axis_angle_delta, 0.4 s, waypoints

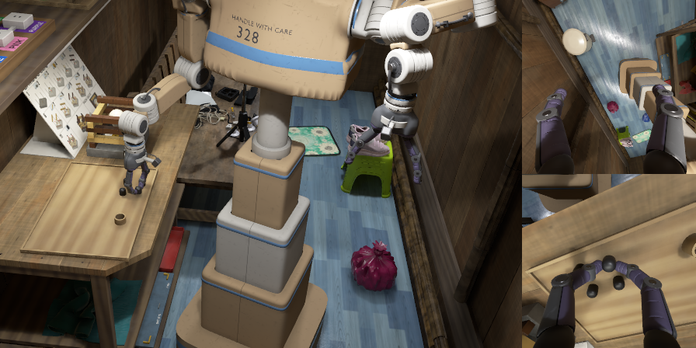R 234 -351 36, 0 0 -100, 100 -5 0, 14, tips 0 -16 145, 0 15 145. L 400 394 467, 0 0 -100, 0 -100 0, 126, tips 0 75 146, 0 -74 147. Base. Camera 1413 493 1113, -77 -28 -57, -39 92 7

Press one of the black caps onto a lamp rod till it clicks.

right position: 0.0 0.1 3.2; rotation: -0.11 0.97 -0.21 0.1; gripper: 0.0; thumb: 0.0 2.3 -1.1; index: 0.0 -3.3 -1.9
left position: 0.0 0.0 0.0
base: 0.0 0.0 0.0
